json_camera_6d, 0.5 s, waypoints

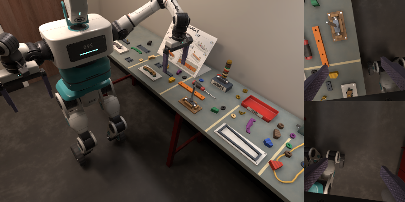R -488 2 843, -5 72 70, -78 41 -47, 128. L 123 -192 1126, -5 72 70, -78 41 -47, 128. Base. Camera 889, 5 -72 -70
{"right": {"position": [-0.488, 0.002, 0.843], "rotation": [0.620, 0.566, -0.543, -0.783, 0.406, -0.471], "gripper": 0.128}, "left": {"position": [0.123, -0.192, 1.126], "rotation": [0.623, 0.565, -0.541, -0.781, 0.408, -0.473], "gripper": 0.128}, "base": [0.000, 0.000, 0.000]}

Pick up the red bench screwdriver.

{"right": {"position": [-0.488, 0.002, 0.843], "rotation": [0.620, 0.566, -0.543, -0.783, 0.406, -0.471], "gripper": 0.128}, "left": {"position": [0.237, -0.275, 1.211], "rotation": [0.818, 0.337, -0.466, -0.575, 0.493, -0.653], "gripper": 0.128}, "base": [0.000, 0.000, 0.000]}
